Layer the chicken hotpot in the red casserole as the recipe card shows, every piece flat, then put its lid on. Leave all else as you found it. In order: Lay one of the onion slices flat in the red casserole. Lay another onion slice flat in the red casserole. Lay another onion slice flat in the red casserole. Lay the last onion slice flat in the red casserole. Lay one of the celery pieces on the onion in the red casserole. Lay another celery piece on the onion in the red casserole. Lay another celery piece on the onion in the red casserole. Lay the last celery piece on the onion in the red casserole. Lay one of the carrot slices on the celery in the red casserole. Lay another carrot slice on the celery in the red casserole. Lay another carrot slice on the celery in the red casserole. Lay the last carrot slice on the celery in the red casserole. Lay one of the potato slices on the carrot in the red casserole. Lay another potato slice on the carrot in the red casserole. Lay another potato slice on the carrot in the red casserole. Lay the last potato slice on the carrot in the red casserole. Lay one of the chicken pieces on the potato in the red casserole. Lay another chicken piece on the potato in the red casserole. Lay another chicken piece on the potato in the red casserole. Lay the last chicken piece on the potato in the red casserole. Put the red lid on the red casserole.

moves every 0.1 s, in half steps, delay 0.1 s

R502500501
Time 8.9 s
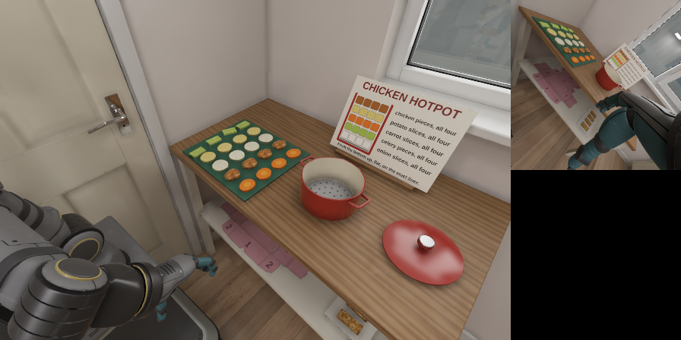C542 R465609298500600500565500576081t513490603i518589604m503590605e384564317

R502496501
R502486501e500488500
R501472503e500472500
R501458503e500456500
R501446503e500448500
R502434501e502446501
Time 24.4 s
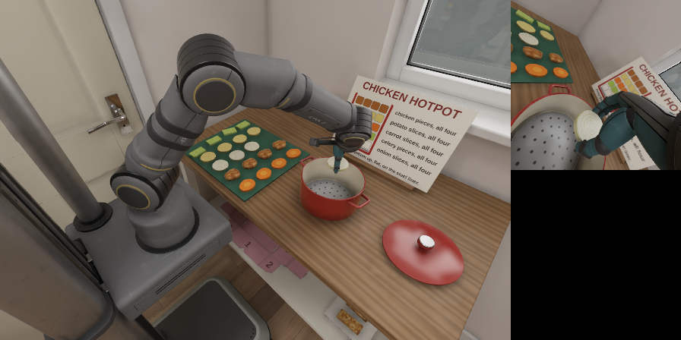C542 R552620389500600501531499595053t513507605i518572606m503572606e482536340

R504518493498500499500
hold
R499500502
hold
hold
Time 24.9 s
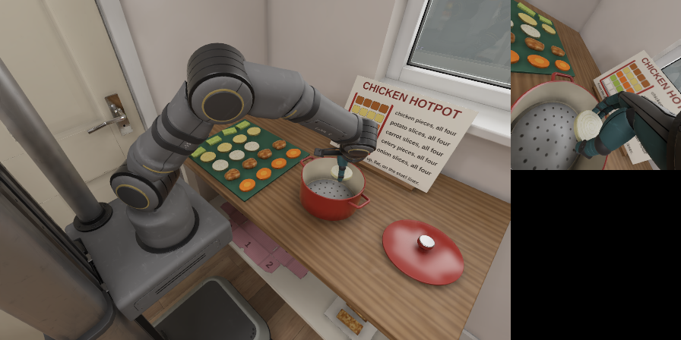C542 R554624386500600500531500595053t513507605i518572606m503572606e484538339

hold
hold
R499500502
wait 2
R505518498
R511536491
R518560485
R523570482
R520578484
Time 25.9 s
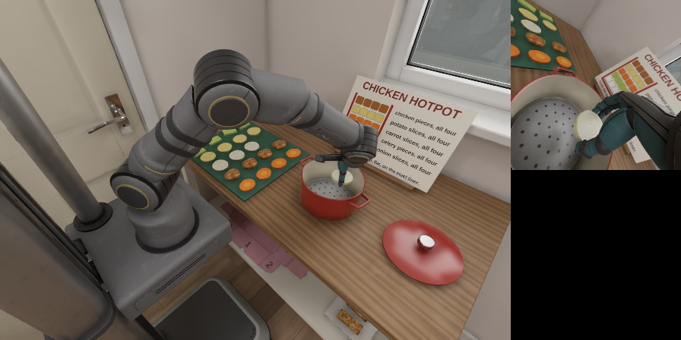C542 R555629385500600500531500595053t513507605i518572606m503572606e487541338

R520578486
R515572488
R511562491
R506546496
R503532499
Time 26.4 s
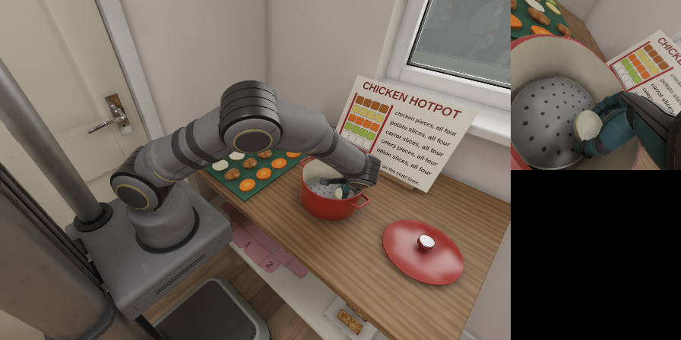C542 R559645382500600500531500595053t513507605i518572606m503572606e495551336

R500516500
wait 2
R499500502
hold
Rt499505500i499498500
R500500500t500502500i500499500m500499500
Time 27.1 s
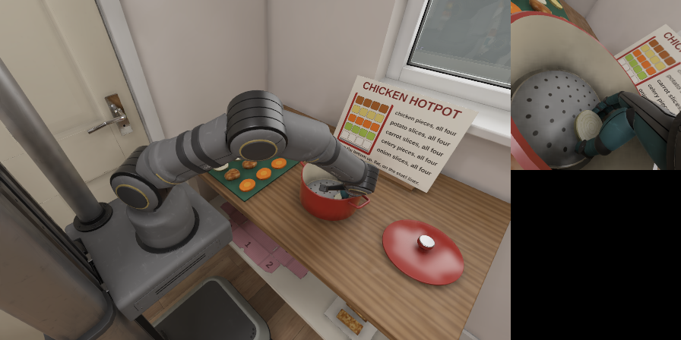C542 R559650382500600500531500595053t513507605i518572606m503572606e497553335

Rt500499500i500501500m500501500
Rt500498500i500502500m500502500
Rt500498500i500502500m500502500
Rt500498500i500503500m500503500
Rt500497500
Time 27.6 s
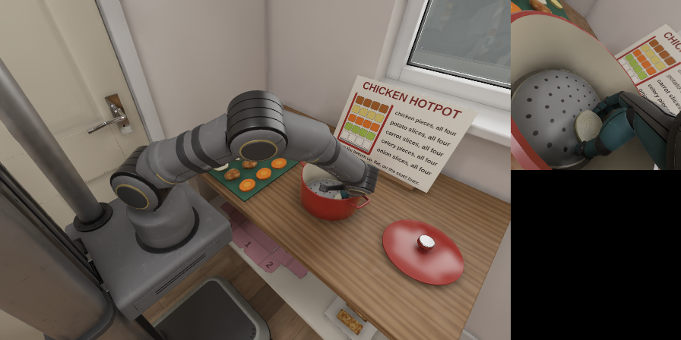C542 R559650382500600500531500595057t513504605i518574606m503574606e497553335

Rt500498500m500503500
R500496500i500501500
R500482500t500499500i500501500
R497460501
R492430506
R484404509
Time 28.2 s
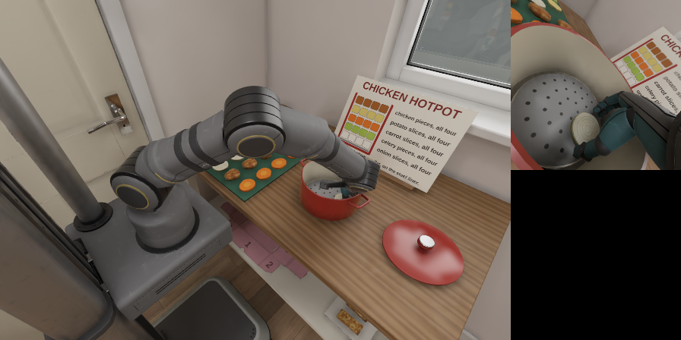C542 R559646382500600500531500595062t513502605i518576606m503577606e496552335

R476386515
R468382519499498502500
R455396527499496502500
R441420537499492502500
R422454554502488501500
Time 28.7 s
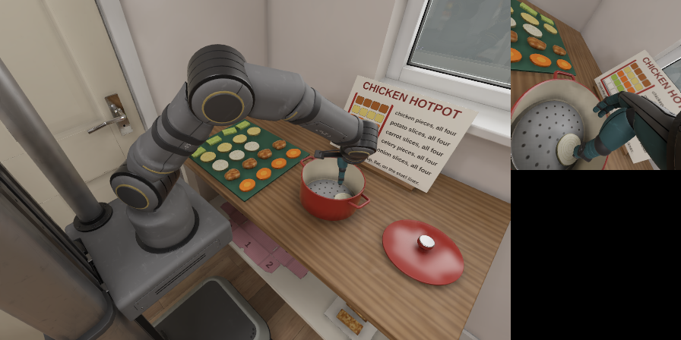C542 R553623386500600500530500595062t513502605i518576606m503577606e485538338

R407484568502486501500
R398506575502484501500
R393518578499484502500
R393522578499484502500
R393522578500484500500
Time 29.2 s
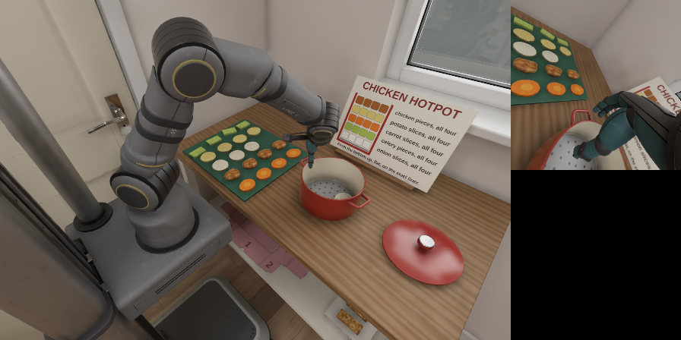C542 R532621400500600500520500598062t513502605i518576606m503577606e474530342

R393522578500484500500
R393524578500484500500
R393524578500484500500
R393524578499484502500
R393524578499484502500
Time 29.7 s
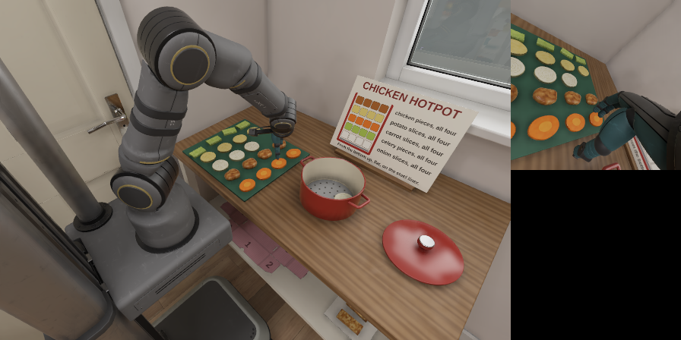C542 R509626417501600500508500600062t513502605i518576606m503577606e470528347

R393524578502484501500
R393524578502484501500
R396526575502484501500
R402534570500488500500
R413540563500492500500
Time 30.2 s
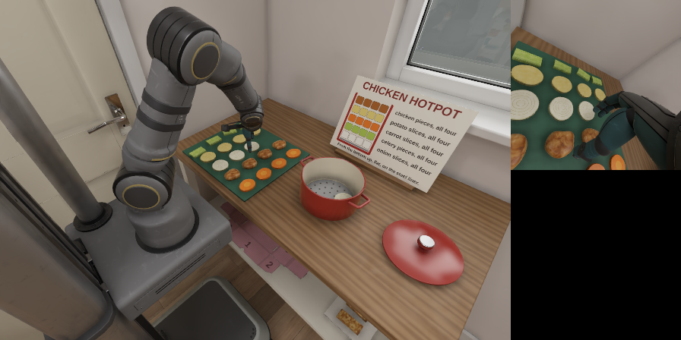C542 R486632434500600500496500600062t513502605i518576606m503577606e471529354

R435544548
R460542531
R483530513
R494514504
hold
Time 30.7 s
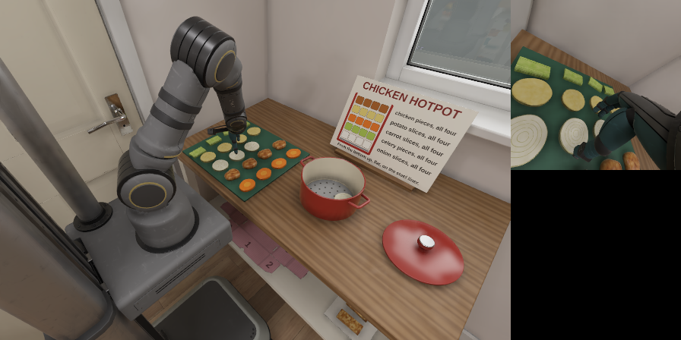C542 R475640442500600500494500600062t513502605i518576606m503577606e476535363

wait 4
R503498499
hold
hold
R503514497t500498500i500503500m500502500
R502530494
R503544492
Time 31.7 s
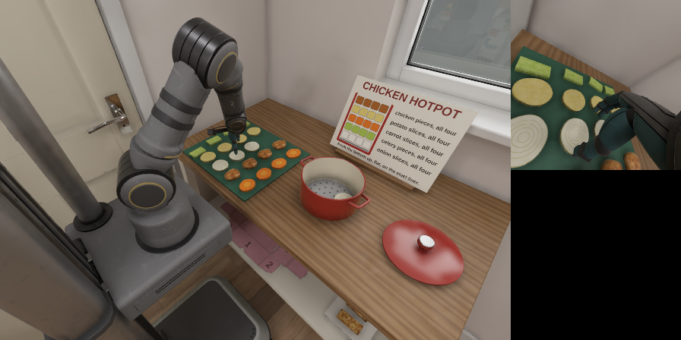C542 R475640442500600500494500600063t513501605i518577606m503577606e477535363

R499546496
R501538498
R501528498
R501516498
hold
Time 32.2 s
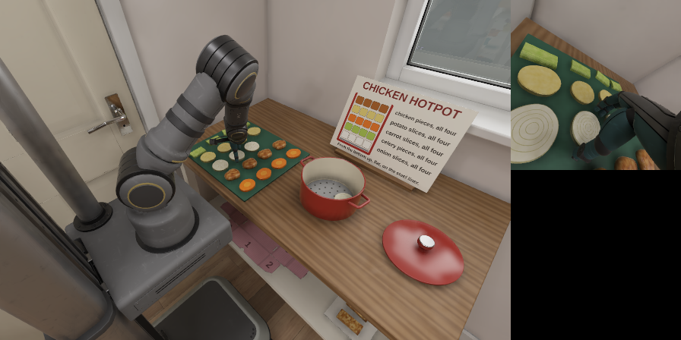C542 R475649441500600500494500600067t513500605i518579606m503579606e485543364

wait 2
Rt500502500i500499500m500498500
Rt500507500i500494500m500492500
Rt500511500i500490500m500488500
Rt500510500i500490500
Rt500499500i500497500m500500499
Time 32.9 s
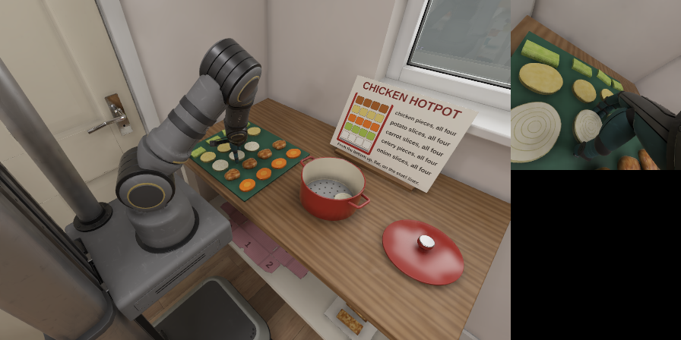C542 R475650441500600500494500600056t513505605i518574606m503573606e486543364

Rt500503500i500502500m500500499
Rt500506500i500501500m500499499
hold
Rt500506500i500497500m500497500
Rm500496500
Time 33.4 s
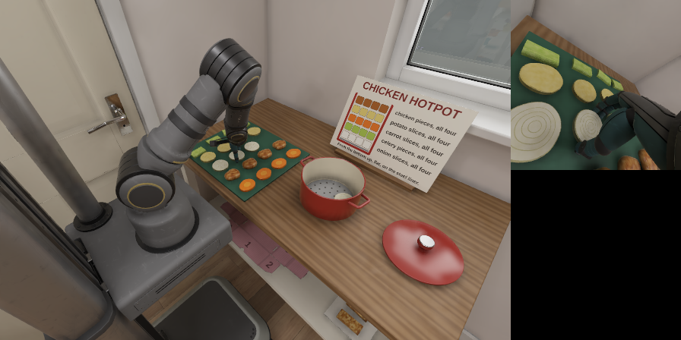C542 R475650441500600500494500600053t513507605i518573606m503571605e486544364

Ri500496500
Rt500506500
R502496501
R502480501
R503458499
R514430490500502500500
R529412478500506500500
R556410460500512500500
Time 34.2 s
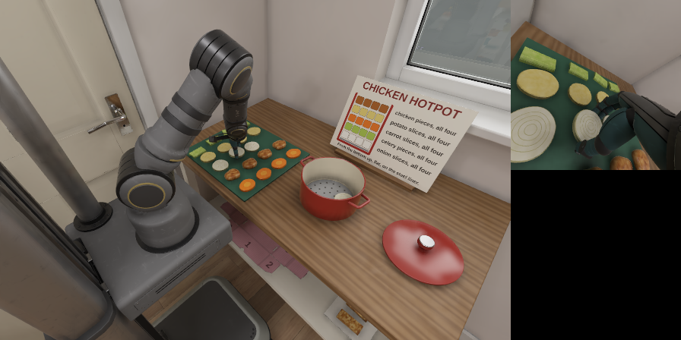C542 R475644441500600500494500600052t513507605i518572606m503571605e481538363

R577422442500520500500e432446445
R599442428500524500500e448462447
R607458420500528500500
R612468418499528502500
R613472418499528502500
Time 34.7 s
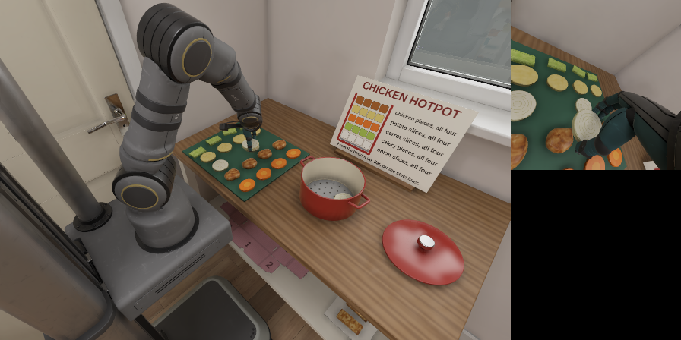C542 R492629429500600500508500600052t513507605i518572606m503571605e468527352

R613472418500528500500
R613472418500528500500
R613472418498528499500
R613472416498528499500
R613472418498528499500
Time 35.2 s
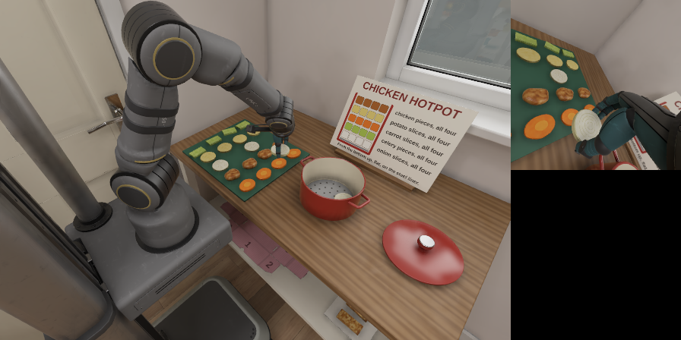C542 R516623411500600500529500596052t513507605i518572606m503571605e466526346

R611476417500528500500
R604492424500522500500
R593508430500516500500
R567528451500510500500
R542536470
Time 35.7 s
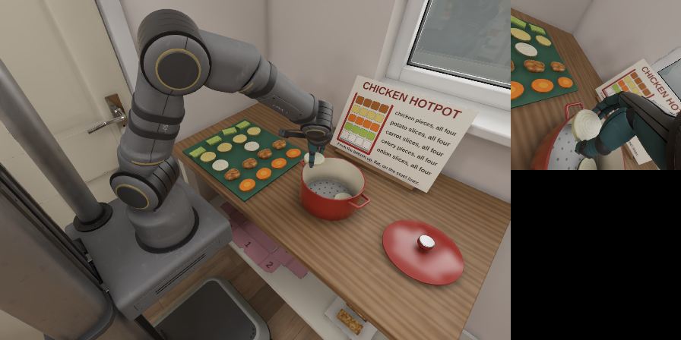C542 R538619394499600500545500589052t513507605i518572606m503571605e471528342

R519530487
R508516496
R502504501499500497500
hold
hold
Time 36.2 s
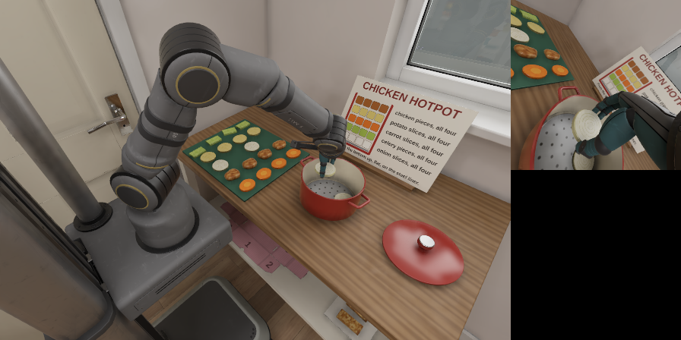C542 R544624390500600500547500588052t513507605i518572606m503571605e476532340

R495518502
R490538505
R484560509
R482570511
R479578512
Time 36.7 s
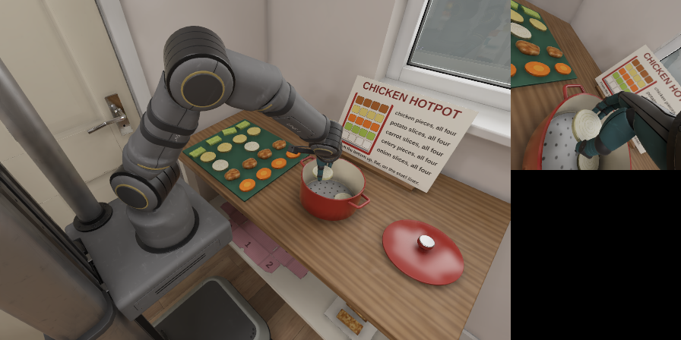C542 R543630391500600500547500588052t513507605i518572606m503571605e479533340

R482578511
R485570507
R490560505
R495544502
R499532502
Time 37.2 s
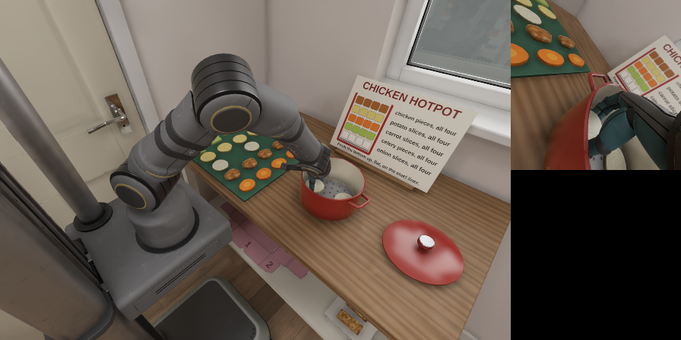C542 R539645393500600500547500588052t513507605i518572606m503571605e487541335

hold
R500508500
hold
hold
hold
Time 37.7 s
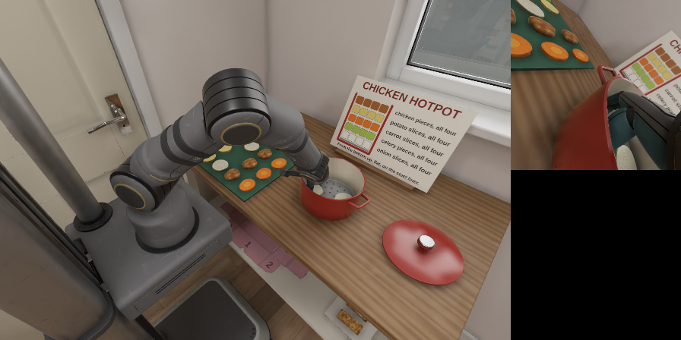C542 R539650393500600500547500588052t513507605i518572606m503571605e490544333

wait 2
Rt500503500i499498500m501498500
Rt500501500i500499500m500499500
Rt500499500i500501500m500501500
Rt500498500i500502500m500502500
Rt500498500i500503500m500503500
Rt500497500i500503500m500503500
Rm500503500
Rm500504500
R502490501
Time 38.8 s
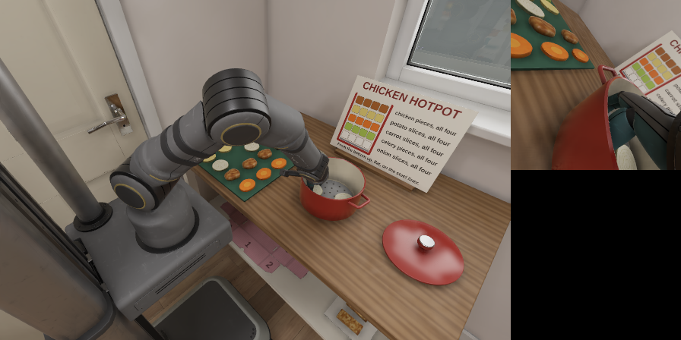C542 R539650393500600500547500588059t512503605i518576606m503574605e490544333

R502472501t500499500
R507442498i500501500
R515410493
R523388489
R526380486500502500500
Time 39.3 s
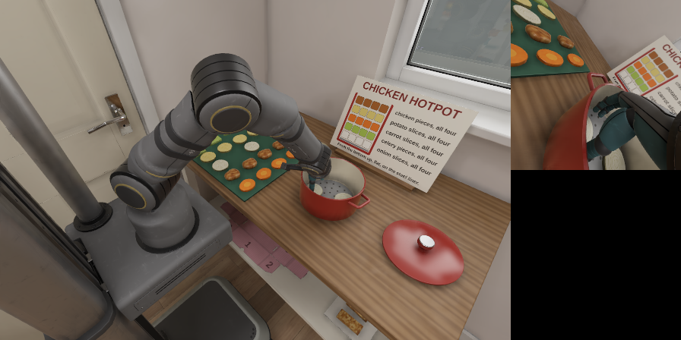C542 R540642393500600500547500588062t512502605i518577606m503577605e485539336

R516390497499506502500
R502412511500508500500
R476442538500512500500
R451476564500518500500
R434500587500522500500
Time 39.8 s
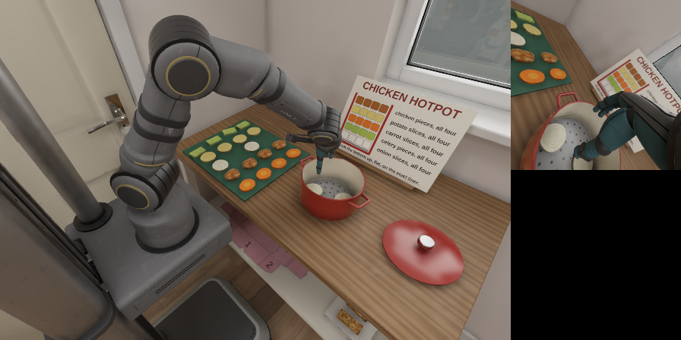C542 R542620393500600500551500586063t512502605i518577606m503577605e472529342

R430516605500524500500
R435522611500526500500
R441524611502524501500
R445524606502524501500
R441522598502522501500
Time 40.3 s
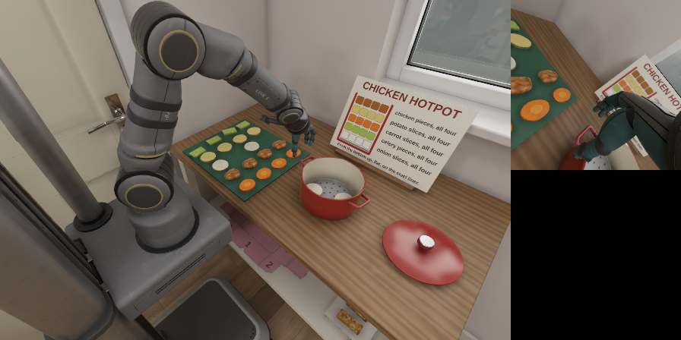C542 R528623414500600499565500576063t512502605i518577606m503577605e465527355

R435520592500522500500e444512589
R425520584500522500500
R417520577500522500500
R405522575500522500500
R396524575501524498500
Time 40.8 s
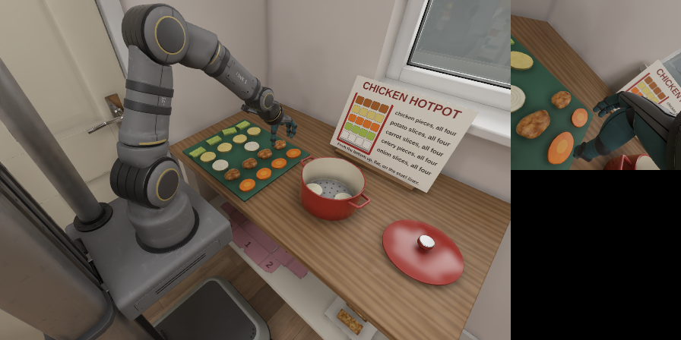C542 R514628433499600500577501564063t512502605i518577606m503577605e453529373

R394526576501524498500
R403534579501520498500
R420540574501514498500
R445548555500508500500
R467544535
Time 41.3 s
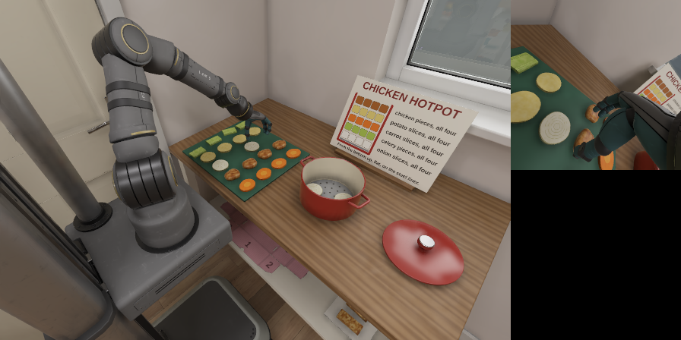C542 R493634449500600500586500551063t512502605i518577606m503577605e430539388

R484528516
R494512506502500501500
R500502500
hold
hold
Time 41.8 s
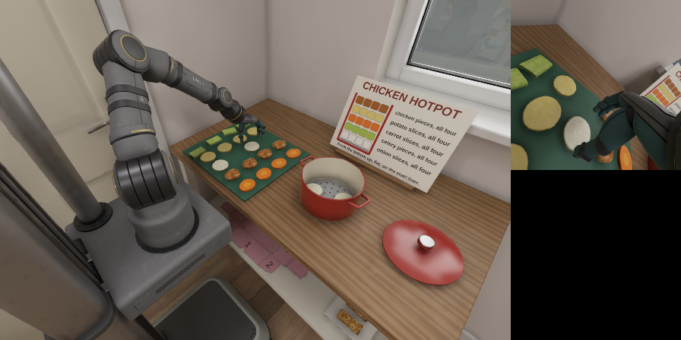C542 R488640454500600500587500550063t512502605i518577606m503577605e426545392

R503514499t500498500i500502500m500502500
R503530499
R503544499t500498500
R503546499
R503538499
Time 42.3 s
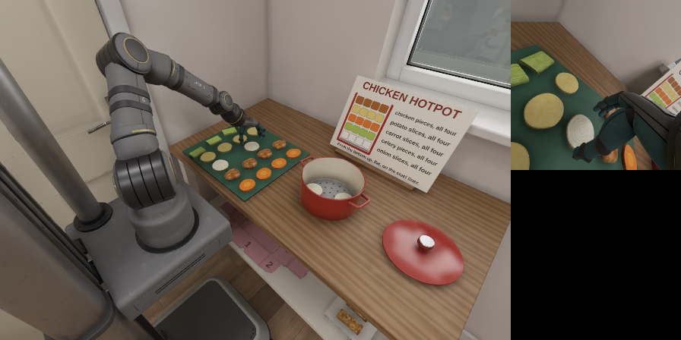C542 R488644454500600500587500550066t512500605i518579606m503579605e427547394

R501528498
R500516500
hold
hold
hold
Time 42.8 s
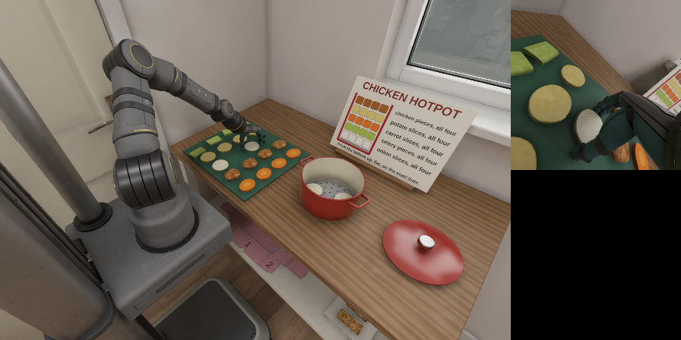C542 R488650454500600500587500550067t512500605i518579606m503579605e427550397

Rt500501500i500499500m501497500
Rt500507500i500494500m501492500
Rt500511500i500490500m500488500
Rt500510500i500490500m500493500
Rt500501500i500501500m499500500
Rt500502500i499502500m500500499
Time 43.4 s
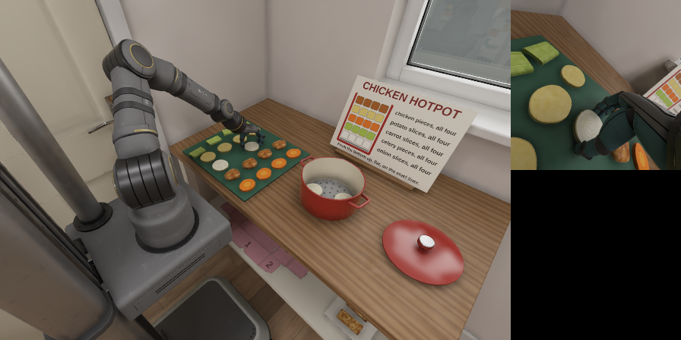C542 R488650454500600500587500550054t512505605i518572606m503572605e427550397

Rt500505500i499500500m500499500
hold
Rt500505500i500497500m500496500
Rt500505500i500496500
hold
Rt500506500m501496500
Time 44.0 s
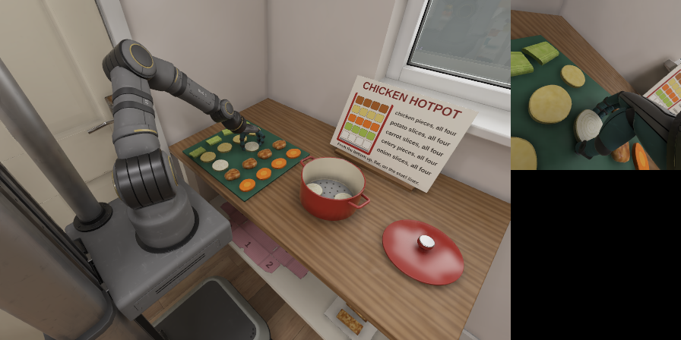C542 R488650454500600500587500550053t513506605i517572606m503572605e427550397

R503496499
R503482499
R503462497
R510434489500504500500
R521414475500508500500e507446456
R540412452500516500500
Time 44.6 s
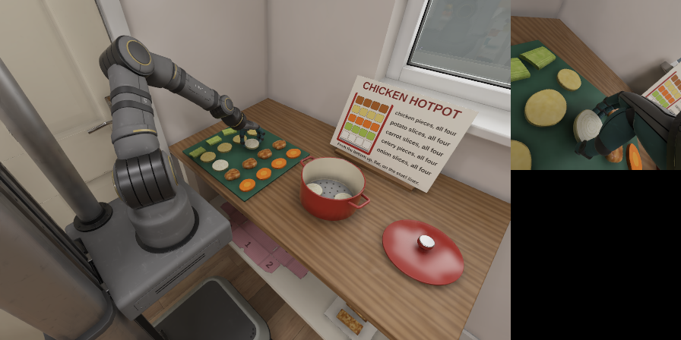C542 R489645454500600500587500549053t513506605i518572606m504571606e427547394

R558422429500524500500
R573444411500532500500
R580458401499536502500
R584470397497538501500
R584472396498538499500
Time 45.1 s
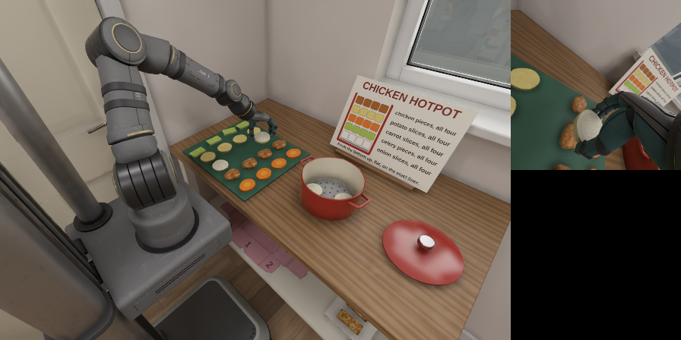C542 R501630439500600501594500533053t513506605i518572606m504571606e429537385

R584474396498538499500
R584474396500538500500
R584474396500538500500
R587474394500538500500
R585474394498538499500
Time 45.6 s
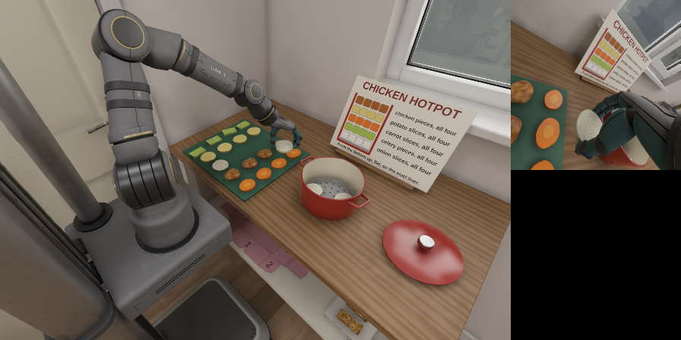C542 R518624417500600500600500506053t513506605i518572606m504571606e435534382

R586476396498538499500
R584478396498538499500
R584482397500536500500
R578494402500528500500
R569510416501520498500
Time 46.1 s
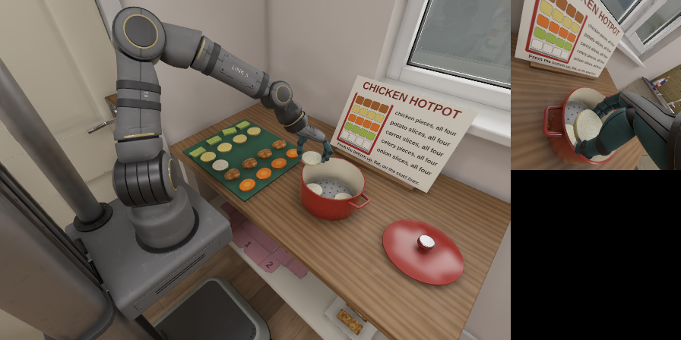C542 R536619395499600500597501478053t513506605i518572606m504571606e444533382

R550528441
R531538464
R514530484500502500500
hold
hold
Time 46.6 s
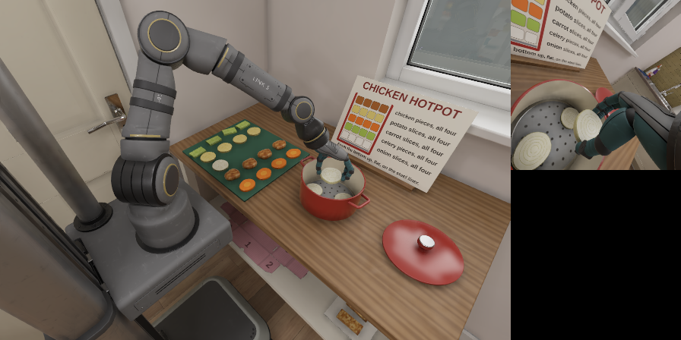C542 R546624382500600500595500469053t513506605i518572606m504571606e454535383

R500500500
hold
R501502498
R498518495
R495536490
R493558485
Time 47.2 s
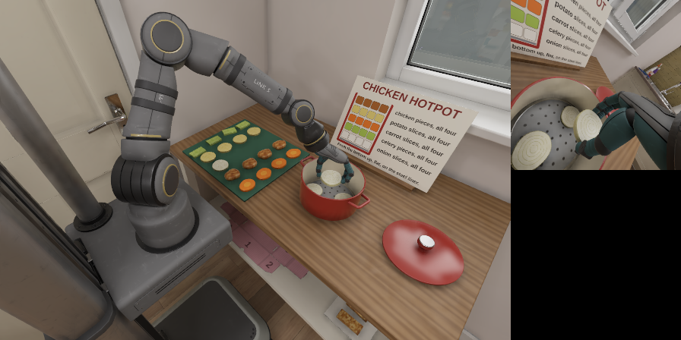C542 R546626382500600500595500469053t513506605i518572606m504571606e455536383

R492570480
R490578480
R491578482
R493572485
R495560490
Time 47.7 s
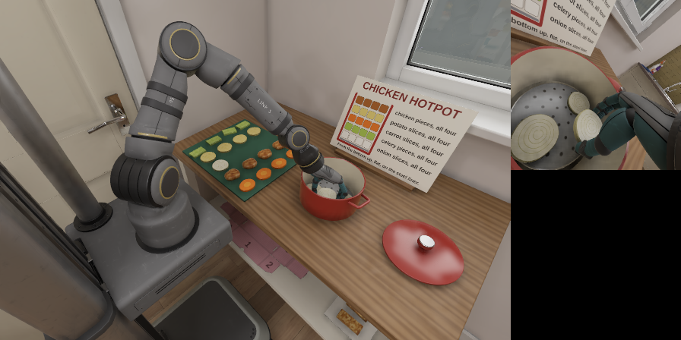C542 R544641378500600500595500468053t513506605i518572606m504571606e460540386

R498544495
R501532498
hold
hold
hold
